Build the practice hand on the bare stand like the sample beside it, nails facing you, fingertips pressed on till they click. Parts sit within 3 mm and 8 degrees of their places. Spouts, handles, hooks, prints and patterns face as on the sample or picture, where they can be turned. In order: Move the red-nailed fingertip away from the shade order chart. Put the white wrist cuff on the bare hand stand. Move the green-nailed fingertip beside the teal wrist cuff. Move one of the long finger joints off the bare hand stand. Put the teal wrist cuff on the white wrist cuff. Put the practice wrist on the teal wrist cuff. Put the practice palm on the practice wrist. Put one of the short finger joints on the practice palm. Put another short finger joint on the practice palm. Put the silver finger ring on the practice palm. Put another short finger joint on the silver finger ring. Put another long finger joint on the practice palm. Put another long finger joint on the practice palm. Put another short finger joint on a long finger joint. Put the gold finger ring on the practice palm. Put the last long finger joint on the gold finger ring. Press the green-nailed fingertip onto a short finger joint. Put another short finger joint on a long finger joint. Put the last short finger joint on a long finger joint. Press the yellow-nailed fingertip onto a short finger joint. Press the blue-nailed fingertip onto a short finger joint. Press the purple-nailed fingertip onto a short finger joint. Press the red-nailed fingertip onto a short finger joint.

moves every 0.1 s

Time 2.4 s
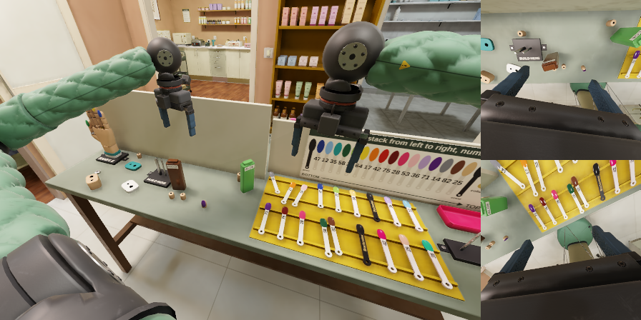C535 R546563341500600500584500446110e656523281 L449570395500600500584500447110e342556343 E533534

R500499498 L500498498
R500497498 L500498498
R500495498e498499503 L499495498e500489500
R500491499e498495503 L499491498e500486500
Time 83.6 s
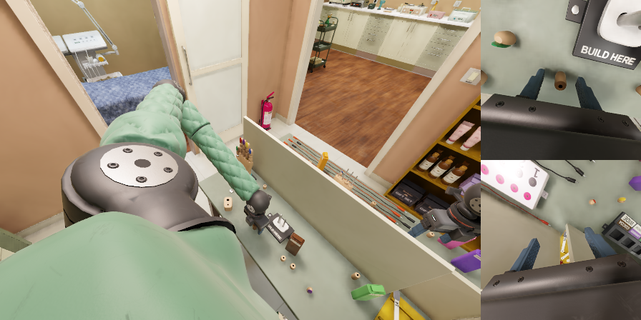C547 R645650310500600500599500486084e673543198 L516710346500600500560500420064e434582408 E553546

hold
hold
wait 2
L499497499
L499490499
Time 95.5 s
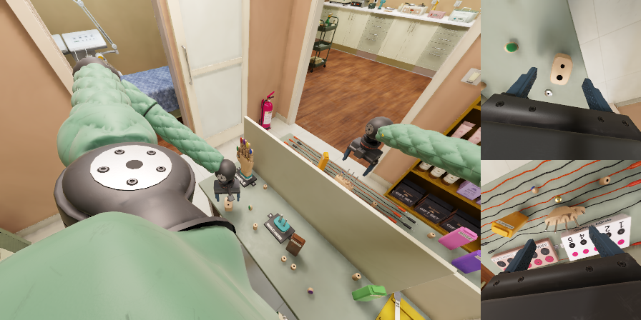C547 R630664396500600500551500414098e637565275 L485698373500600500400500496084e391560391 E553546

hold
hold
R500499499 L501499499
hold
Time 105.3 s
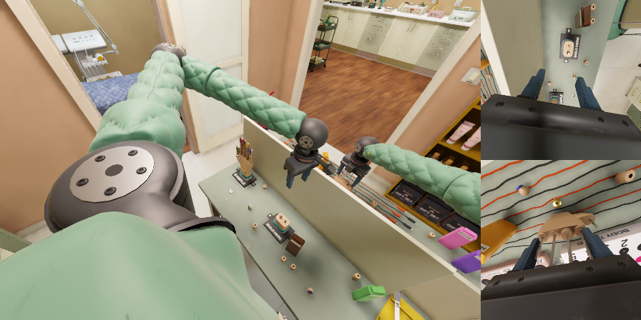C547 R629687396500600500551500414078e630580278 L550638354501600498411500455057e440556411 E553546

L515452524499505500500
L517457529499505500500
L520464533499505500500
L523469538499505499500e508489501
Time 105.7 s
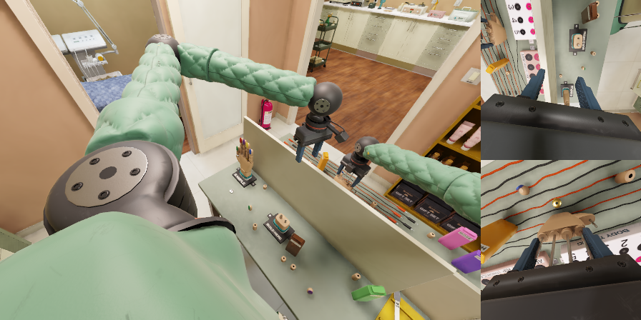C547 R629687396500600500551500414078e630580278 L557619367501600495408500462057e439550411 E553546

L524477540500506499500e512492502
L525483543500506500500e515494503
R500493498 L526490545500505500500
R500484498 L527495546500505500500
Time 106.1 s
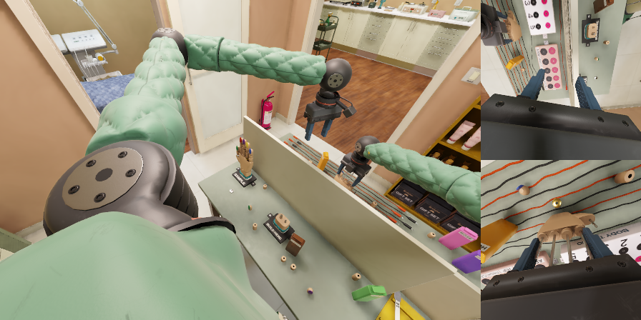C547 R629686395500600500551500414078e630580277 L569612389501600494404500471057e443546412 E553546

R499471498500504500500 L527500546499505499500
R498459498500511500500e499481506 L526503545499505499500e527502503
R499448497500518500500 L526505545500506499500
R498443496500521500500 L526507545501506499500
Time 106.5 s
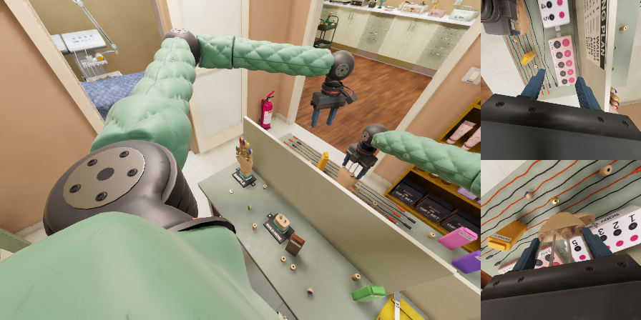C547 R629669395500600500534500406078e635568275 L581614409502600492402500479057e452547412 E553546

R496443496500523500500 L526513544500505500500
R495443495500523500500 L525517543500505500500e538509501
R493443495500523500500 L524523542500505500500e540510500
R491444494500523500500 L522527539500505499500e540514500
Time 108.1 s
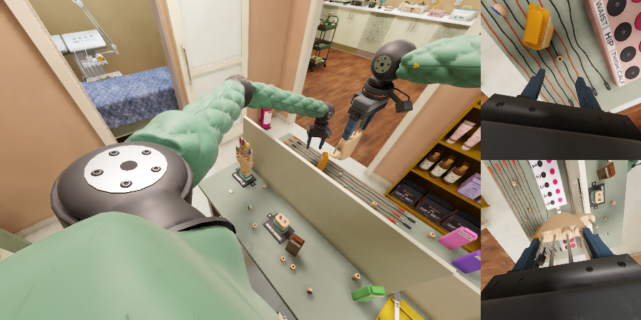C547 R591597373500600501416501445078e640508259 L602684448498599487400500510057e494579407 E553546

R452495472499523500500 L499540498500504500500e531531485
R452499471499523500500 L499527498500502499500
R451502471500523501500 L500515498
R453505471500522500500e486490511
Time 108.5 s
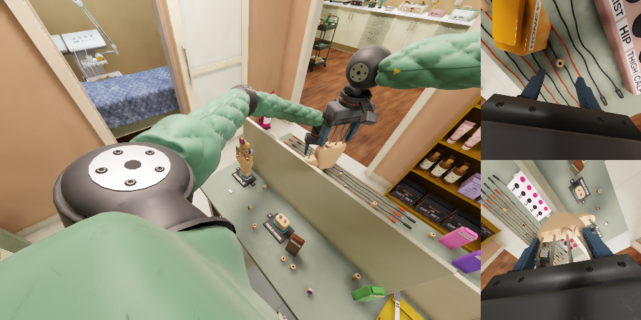C547 R568597360500600500402500481078e636500260 L602697448498599486401500514057e499586404 E553546

R453510471500523500500e482490515
R455515472500523500500e482494517
R460523475500523501500e483501520
R465533478500523500500
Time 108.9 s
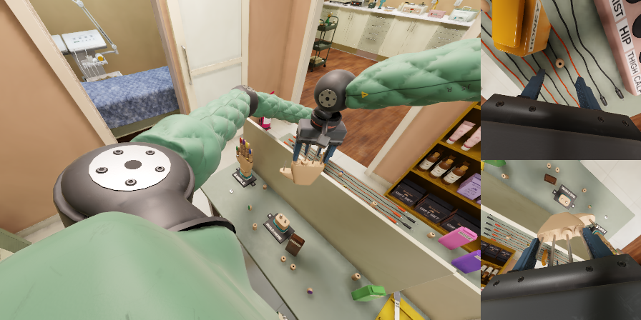C547 R550606349500600500401500515078e628493265 L603698448498599486401500514057e500587405 E553546

R476541485500523500500
R485548490500523500500
R494550495500522501500
R498553496500523500500
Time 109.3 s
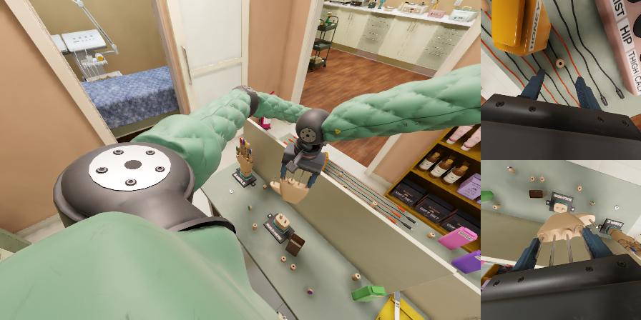C547 R545628346500600500412500547078e622498275 L603698448498599486401500514057e500587404 E553546

R500552497500523500500e488529524
R499551498500523500500e497541521 L499497498
R499548498500522500500e510556515
R500545498500520500500e518566509
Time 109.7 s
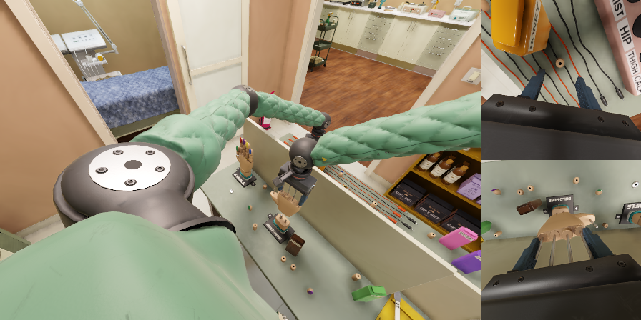C547 R545650346500600500432500574078e620512282 L603697448499599486401500514057e500586404 E553546

R501538498500515500500e514556506
R500524498e508541504
R499513498e506530502
R498503498501500500500e505519500
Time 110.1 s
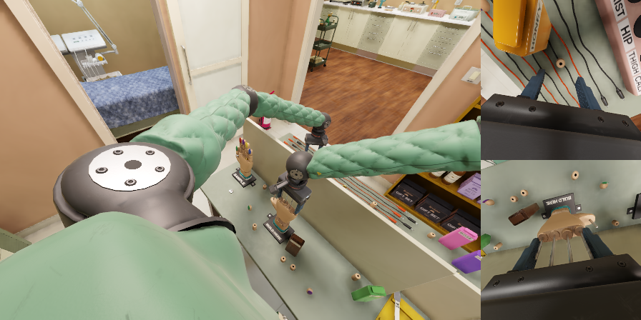C547 R545661346500600500440500580078e623529284 L602698448498599486401500514057e499586404 E553546

hold
hold
R500498499
hold
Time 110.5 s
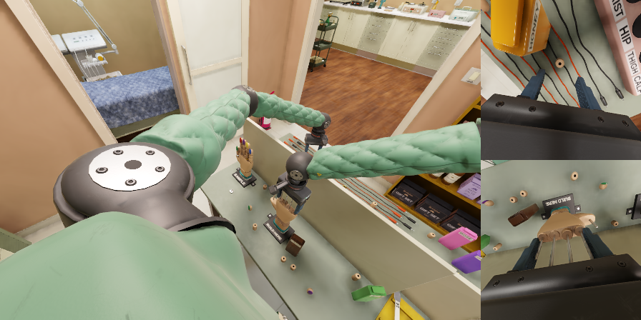C547 R545661346500600500440500580078e625530284 L603698448498599486401500514057e500586404 E553546

hold
R501498499
L500497499
R500498498
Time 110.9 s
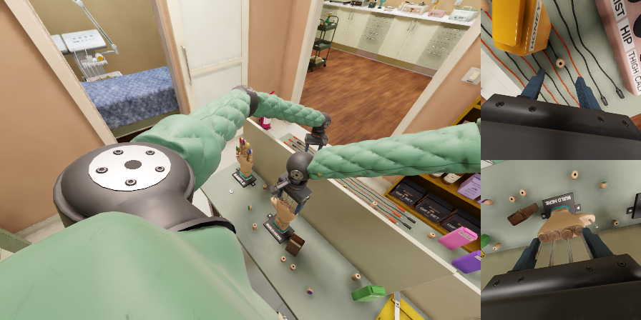C547 R545661346500600500440500580078e625530284 L603698448498599486401500514057e499586404 E553546

hold
hold
R500501499 L499497498500500500483
R500505499 L499498498
R500506498 L500503495
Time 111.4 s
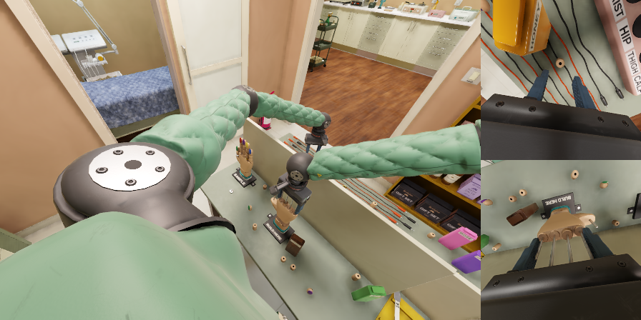C547 R545663346500600500440500580078e625531284 L603697448498599486401500514040e499586404 E553546

R500506498 L500508491
R500508498e501519502 L500512488
R500510498e506526499 L501515487
R500508498e508529497 L501518490
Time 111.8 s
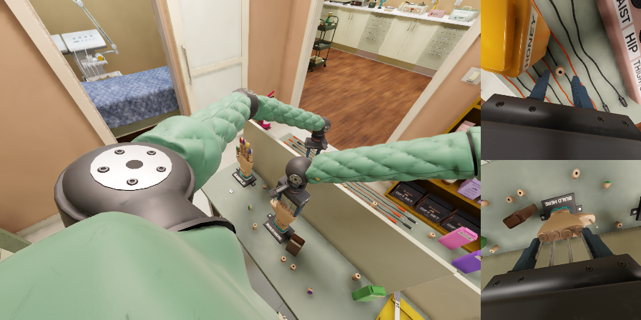C547 R545667346500600500440500580078e626536284 L603703444498599486401500514040e500589403 E553546

R500506499500501500500e507527497 L500517495
L499514498
R499499499 L499509499
hold
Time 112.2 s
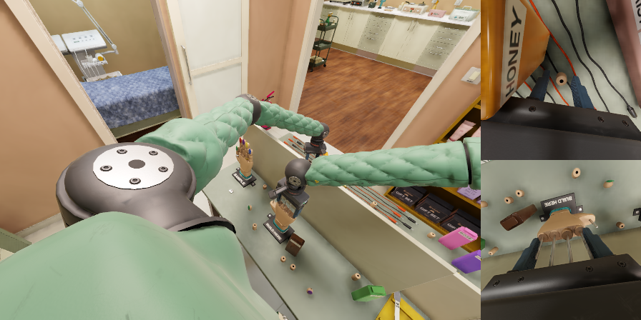C547 R545669346500600500440500580078e627541283 L603710443498599486401500514040e502594401 E553546

L499500498
hold
hold
R500499498500500500518 L500497499500500501460
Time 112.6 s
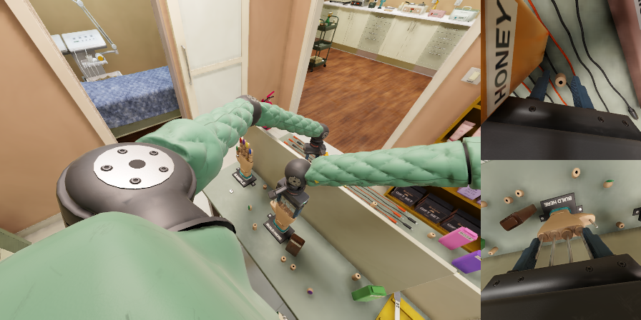C547 R545669346500600500440500580078e627541283 L603711443498599486401500514040e503594401 E553546

hold
hold
hold
hold
hold
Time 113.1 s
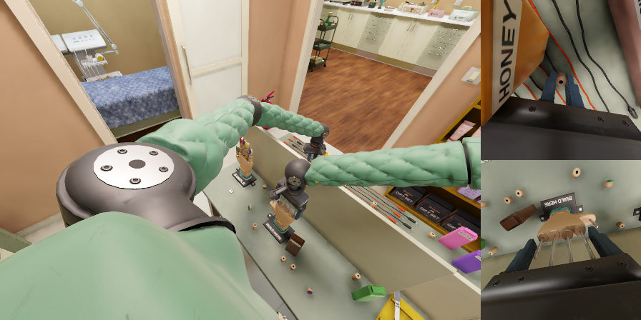C547 R545669346500600500440500580096e627541283 L603711443498599486401500514017e503594401 E553546

R500497498
R500489498
R500479498 L499496499
R500465499 L499490502
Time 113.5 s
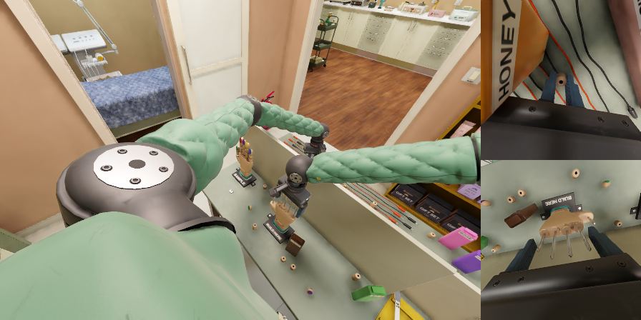C547 R545663346500600500440500580096e628538282 L603710443498599486401499514017e503594401 E553546

R500454499 L499481506
R501446498500503500500 L498469509e508492500
R505445497501506500500e507470487 L498460509501499500500e505486503
R515447497501509499500 L498451505501497500500e498482505
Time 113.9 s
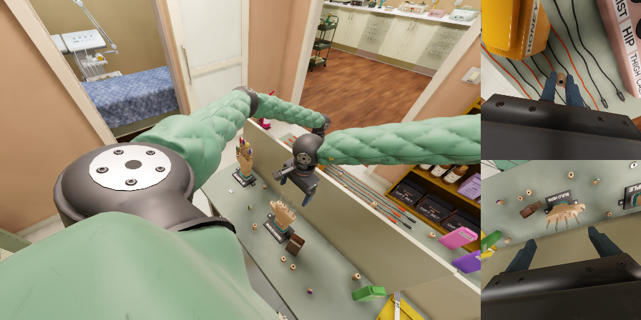C547 R547641346500600501445499584096e630524277 L602697447498599487401500512017e500587404 E553546

R526454497500510499500 L499448498500495500500e497480506
R537462496500511499500 L498446494500494500500
R546471496500511499500 L498445491499494500500
R551479496500511499500 L495446488499493500500
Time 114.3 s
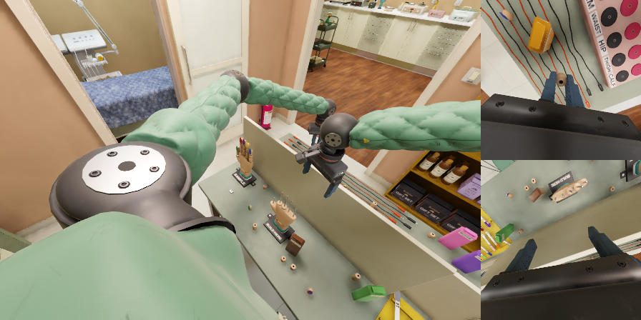C547 R564626345502600501460500591096e639513264 L601674445500599486400500504017e491575409 E553546

R553486496500512499500 L493446486500493500500e487478506
R553491495501512499500 L491448481500494500500e486478505
R553495495501511499500 L489449478499494500500e485481504
R556497495500511499500 L487450473499493500500e485483504
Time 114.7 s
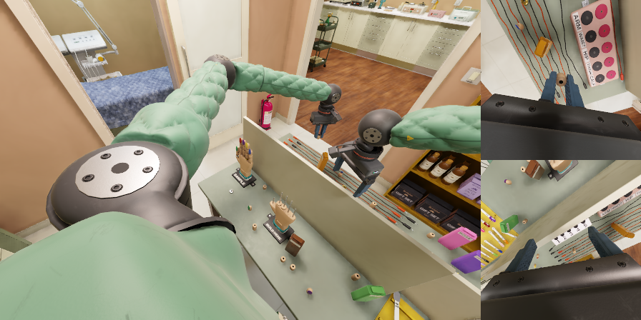C547 R588624344503600501476500597096e647510251 L597653437501599487400501493017e479564412 E553546

R555499495500511499500 L486454469499493501500e485484503
R554498495500511498500 L485459466500494501500
R555499495500511498500 L483462463500494500500
R554498496500511499500 L482466460499494500500
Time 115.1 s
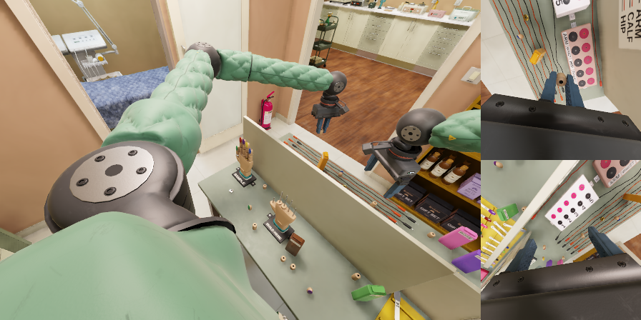C547 R611623343505600500493500600096e654511239 L591636423503599487401501484017e466556414 E553546

R555499495500511499500e511510485 L480470457499493500500
R555499495500511498500e509508487 L479474454499493501500
R555499495501511498500e508509489 L478477453499494501500
R555500495500511499500 L478481451499494500500
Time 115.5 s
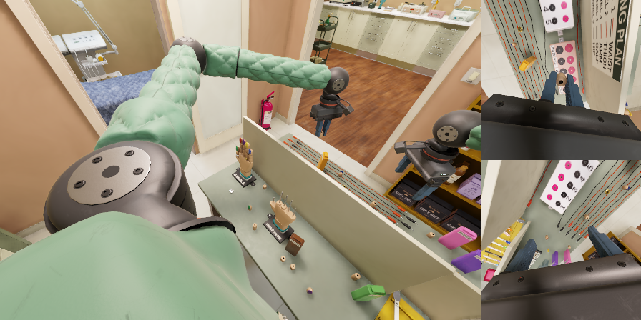C547 R635624342506600500509500600096e659513231 L582626405504599487403500474017e455552414 E553546

R556501494500512499500 L477484450500493500500
R556503495500512498500 L477488449500493500500e489498499
R554506495500511498500 L477490450499494500500e491498499
R554510495500511499500 L476492449499494500500e492499498
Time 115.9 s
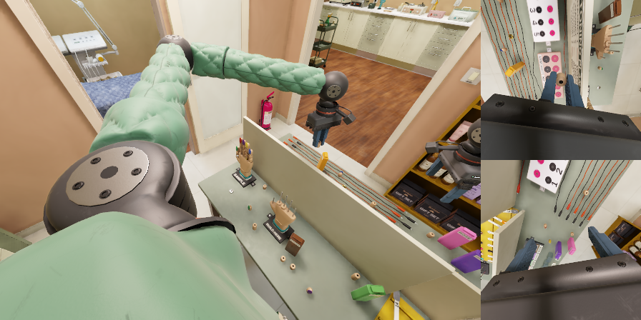C547 R659626340507600498526500597096e662516226 L572621384505599488406501465017e446551413 E553546

R552514495500511499500 L477494449499494501500e494502500
R550518495500511498500 L477496449499494501500e496503500
R549522496500511498500 L476499449499493500500e497503499
R546527496500511499500 L477504450500493500500e500504501
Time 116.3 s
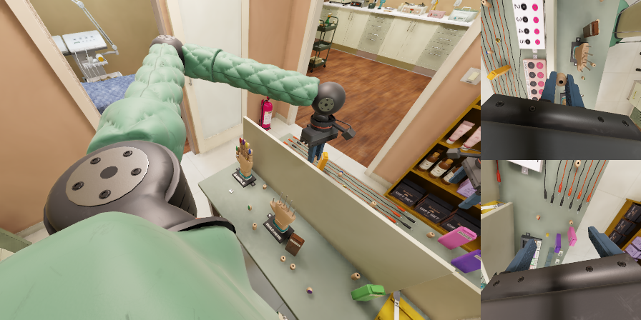C547 R681635339508600496542500591096e664524225 L562620363506599488410500455017e441550412 E553546

R544532495500511499500 L477509450500494500500e504504501
R539537495500511498500 L479518453499494500500
R534541496500511498500 L481527459499493500500
R528545497500511498500 L485537467500493501500
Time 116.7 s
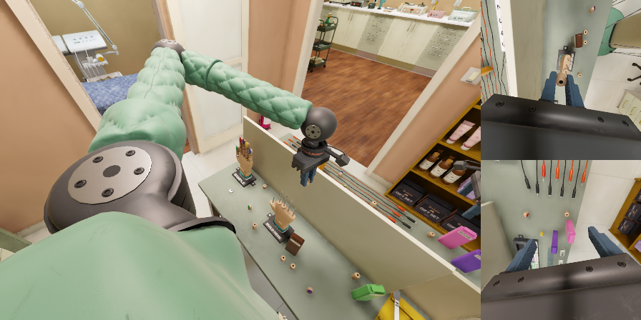C547 R698652338509599494556500583096e664537230 L553630345508599488415500447017e441554413 E553546

R524548497499511499500 L488545475500494501500
R519550498499511499500 L493546485500494500500
R516552497500511498500e491560521 L496544492500495499500e510520500
R510553498500511498500 L498533495500497499500e510513500
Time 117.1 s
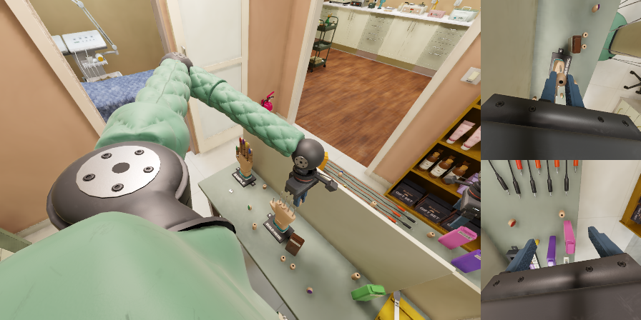C547 R706674337509599491569501572096e663555235 L551650339508599489420500440017e444563412 E553546

R507552496500511499500 L499520497
R504550497500511499500 L500509498
R501544498500509499500
R499532499500506499500
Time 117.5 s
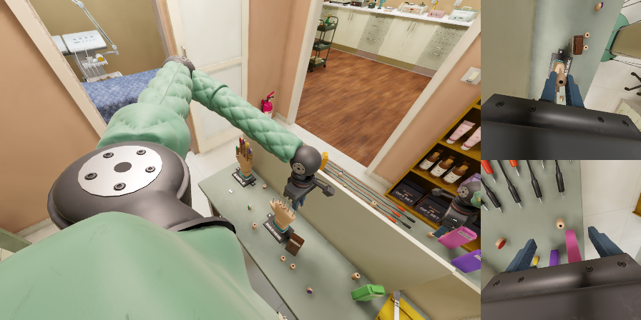C547 R708693337508599489579501562096e658573242 L551654339508599489420500440017e445565412 E553546

R499520499
R500508498
hold
hold
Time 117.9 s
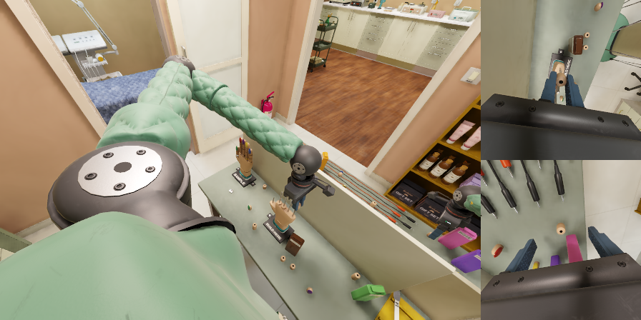C547 R708699337508599489580500560096e656578244 L551653339509599489420500440017e445565412 E553546

R500498498500500500460 L499503498
R500500498500500500460 L498507499
R501505496500500500460 L499508499
R502511495500500499460 L499509498
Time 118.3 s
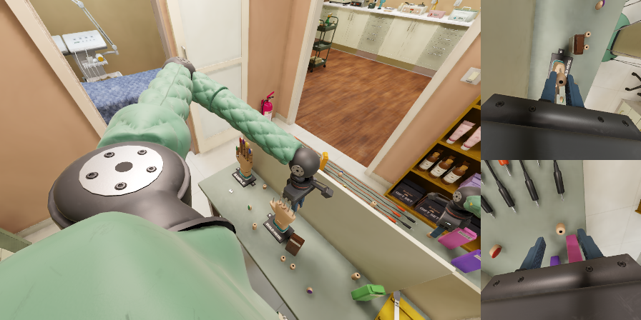C547 R708701336508599489580500560060e656579244 L551656339509599489420500440017e445566412 E553546

R502516495500500499480 L499514498
R500518496 L500519499
R499517496 L500523499
R500513497 L499526498
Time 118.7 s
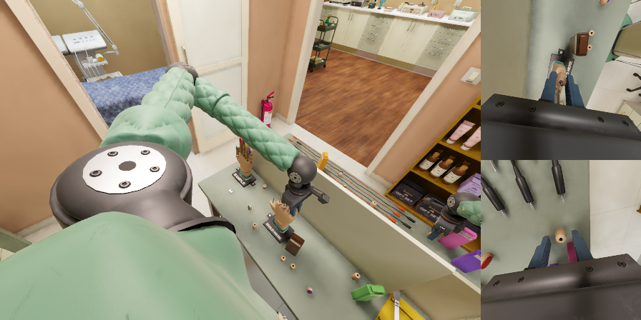C547 R709708335509599489580500560040e653585246 L551664339508599489420500440017e447570412 E553546

R499506498 L499520498
L499512498
L500504498
L500501498
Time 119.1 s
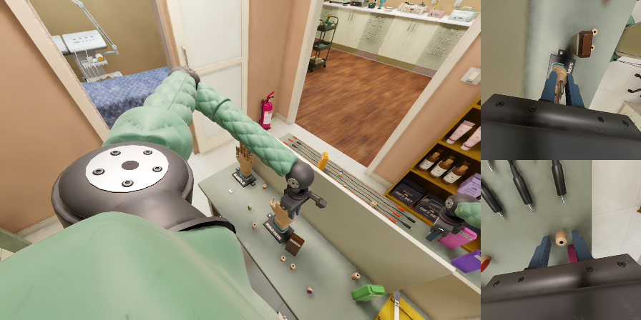C547 R709711335509599489580500560040e652587246 L550671339509599489420500440017e448573412 E553546

R500498498
hold
R499499499500500500460 L499500499500500500525
hold
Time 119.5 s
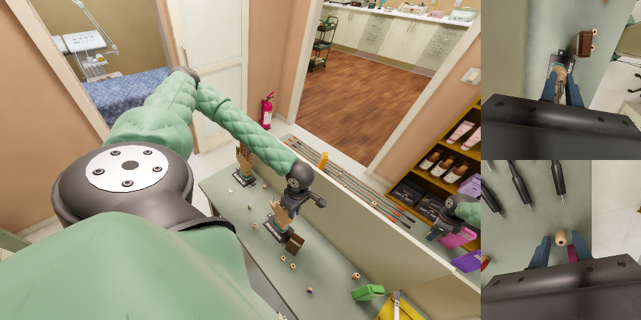C547 R709711335509599489580500560040e652587247 L551671339508599489420500440017e448573412 E553546

hold
L500499498
hold
hold
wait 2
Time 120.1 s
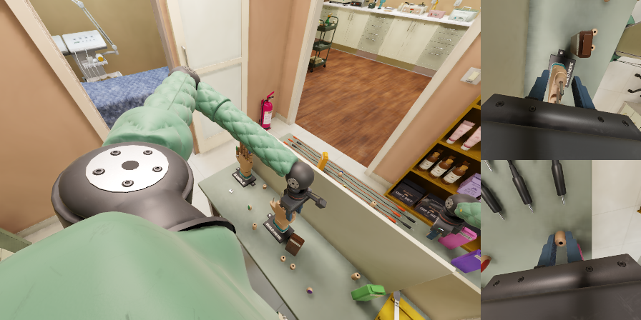C547 R709711335509599489580500560018e652587246 L550671339509599489420500440042e448573412 E553546

L500497498
L500490498e505495501
R499496499 L499480498e503488502
R497489501 L499465499500499500500e499484501
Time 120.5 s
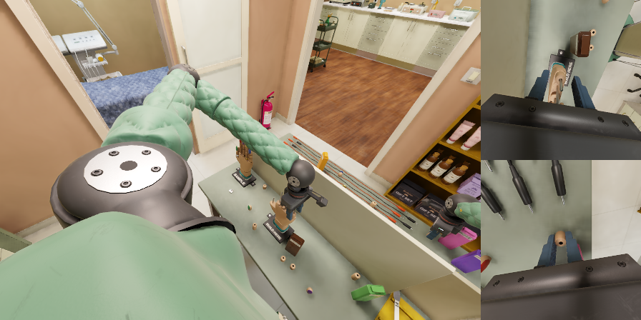C547 R709711335509599489580500560018e652587246 L550668339508599489420500440042e448570412 E553546

R496480502 L500454499501497501500
R497468502 L498446500501490501500
R498460499 L494447503502484502500
R500450498 L488455509502482502500
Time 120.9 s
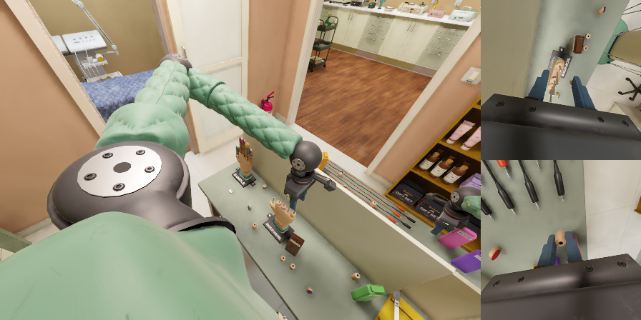C547 R707699337509599489580500560018e656577243 L549646340509599492429500430042e442563412 E553546

R500445498500499501500 L481466515502482502500
R499444499500494501500e506470497 L473481523502482503500e462488492
R497444499500488500500 L466494530501482503500e455492488
R494443500500482500500 L461499535501481503500e447494484
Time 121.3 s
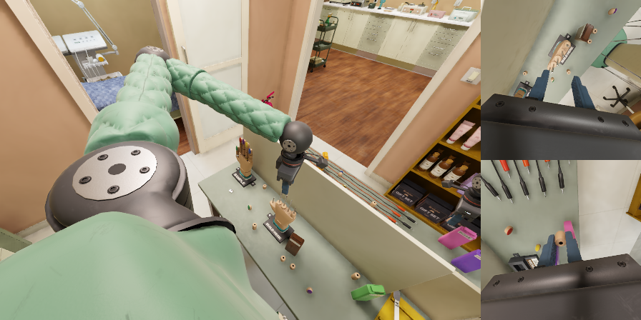C547 R707676337510599490574499567018e662559237 L539637350507600496450500413042e424557408 E553546

R488445500500478500500 L458501536502480503500e447495481
R482448499500476500500 L458504535502479503500
R476450498500475501500 L458507536501478504500
R470455498500476501500 L459511535501479504500
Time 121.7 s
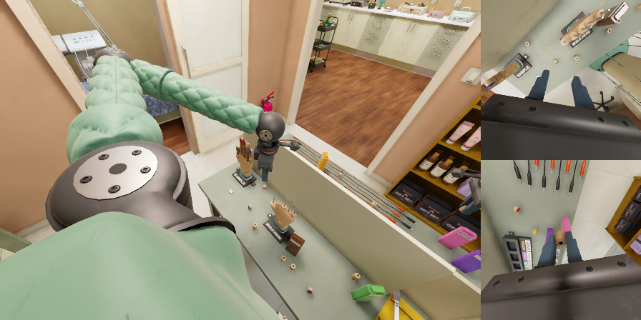C547 R700654337513599494547499588018e666543228 L521639366503600499479500402042e400555398 E553546

R465459500500476500500 L461515534501479503500
R460463501500476500500 L462521533501479503500
R457467500499476501500 L464525531500480504500
R454471500499476501500 L466531528500479504500
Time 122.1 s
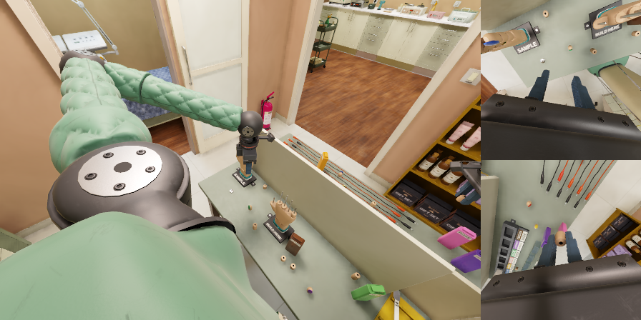C547 R684638338514599498513500599018e667531222 L505649381498600499510499401042e386554389 E553546

R451475500500476500500 L469535525500479503500
R450478500500477500500e496486504 L474540521500480503500
R449481499500477501500e496489506 L478544518500479503500
R448483500500476501500e496491507 L482547514499479503500
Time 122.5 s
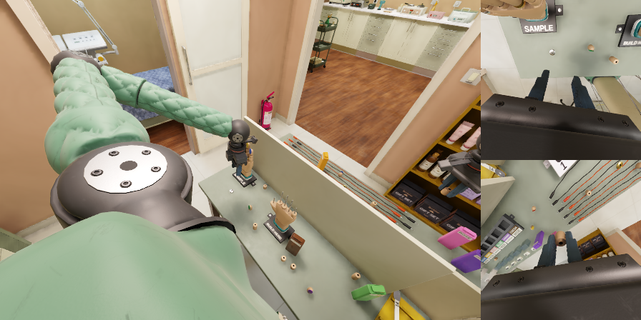C547 R663628339514599503477500597018e666522220 L494666391494600497541500409042e384554387 E553546

R446486500500476501500e496493508 L485550510499479503500
R445487500500476500500 L489552507499479503500
R445489500500476500500 L492551504499479502500
R446490500500476501500 L495548502498481502500
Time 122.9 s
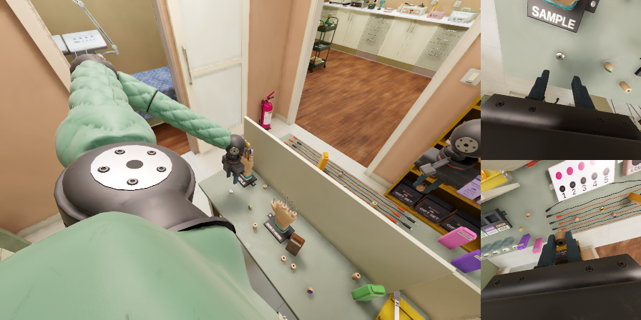C547 R642624339513599507448500585018e665518222 L489686395491599493564500423042e392558392 E553546

R446491499500476501500 L497542500498484502500
R445493499500476500500e492498520 L499531498499489501500e527512513
R444495499500476500500e491498524 L500520498
R444495499500476500500e491501525 L500508499
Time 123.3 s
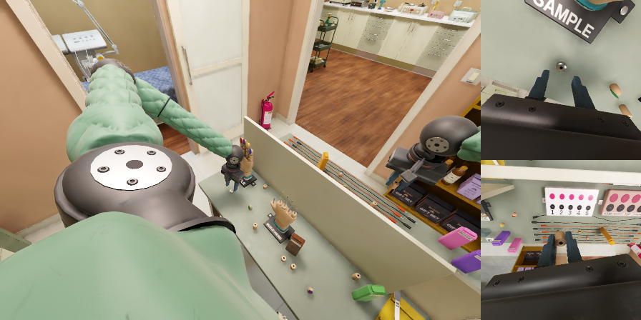C547 R616621339509599511418500558018e662515228 L488704395491599489579500438042e400562397 E553546

R444496499500476501500e491503525
R445497499500477501500
R445497499500477500500
R444499499500476500500 L500498499
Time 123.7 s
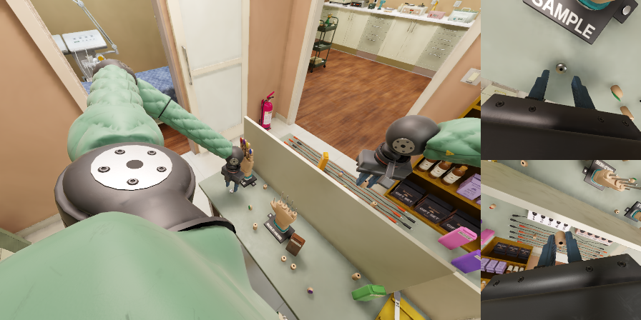C547 R595620340504599513404500530018e658515237 L488705395491599489579500438042e401563397 E553546

R445500500500476501500e486507532
R444504499500476501500e484508534
R447509499500476500500e484513535
R450519498500476500500e484520536
